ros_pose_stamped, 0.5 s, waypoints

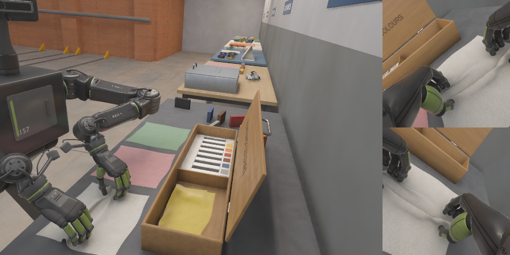R 383 -180 814, 3 9 -100, 99 12 5, 31, tips 16 26 123, 21 69 124, 4 75 124, -12 73 122, -28 75 109. L 378 -15 815, 3 -11 -99, -100 5 -3, 31, tips 15 -23 124, 21 -67 125, 4 -71 124, -12 -67 122, -28 -69 109. Base. Camera 804 -595 1357, -27 88 -39, 94 32 7
right_pose: {position: {x: 0.3826, y: -0.1798, z: 0.8142}, orientation: {x: -0.660, y: -0.750, z: -0.046, w: 0.017}}
right_gripper: {position: 0.0309}
right_thumb: {thumb_x: 0.0159, thumb_y: 0.0261, thumb_z: 0.1227}
right_index: {index_x: 0.0207, index_y: 0.0692, index_z: 0.1242}
right_middle: {middle_x: 0.0041, middle_y: 0.0748, middle_z: 0.1240}
right_ring: {ring_x: -0.0125, ring_y: 0.0728, ring_z: 0.1216}
right_little: {little_x: -0.0277, little_y: 0.0745, little_z: 0.1094}
left_pose: {position: {x: 0.3781, y: -0.0150, z: 0.8150}, orientation: {x: 0.689, y: -0.723, z: 0.049, w: 0.027}}
left_gripper: {position: 0.0311}
left_thumb: {thumb_x: 0.0151, thumb_y: -0.0231, thumb_z: 0.1236}
left_index: {index_x: 0.0207, index_y: -0.0674, index_z: 0.1247}
left_middle: {middle_x: 0.0039, middle_y: -0.0710, middle_z: 0.1244}
left_ring: {ring_x: -0.0125, ring_y: -0.0671, ring_z: 0.1217}
left_little: {little_x: -0.0277, little_y: -0.0692, little_z: 0.1092}
base: {forward: 0.0000, left: 0.0000, turn_left: 0.000}

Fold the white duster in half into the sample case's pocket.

right_pose: {position: {x: 0.3845, y: -0.1804, z: 0.8107}, orientation: {x: -0.660, y: -0.749, z: -0.050, w: 0.011}}
right_gripper: {position: 0.0340}
right_thumb: {thumb_x: 0.0149, thumb_y: 0.0218, thumb_z: 0.1247}
right_index: {index_x: 0.0207, index_y: 0.0701, index_z: 0.1259}
right_middle: {middle_x: 0.0041, middle_y: 0.0705, middle_z: 0.1257}
right_ring: {ring_x: -0.0125, ring_y: 0.0677, ring_z: 0.1216}
right_little: {little_x: -0.0277, little_y: 0.0694, little_z: 0.1094}
left_pose: {position: {x: 0.3799, y: -0.0142, z: 0.8115}, orientation: {x: 0.689, y: -0.723, z: 0.051, w: 0.021}}
left_gripper: {position: 0.0085}
left_thumb: {thumb_x: 0.0163, thumb_y: -0.0395, thumb_z: 0.1206}
left_index: {index_x: 0.0207, index_y: -0.0588, index_z: 0.1236}
left_middle: {middle_x: 0.0039, middle_y: -0.0643, middle_z: 0.1245}
left_ring: {ring_x: -0.0124, ring_y: -0.0633, ring_z: 0.1217}
left_little: {little_x: -0.0277, little_y: -0.0654, little_z: 0.1092}
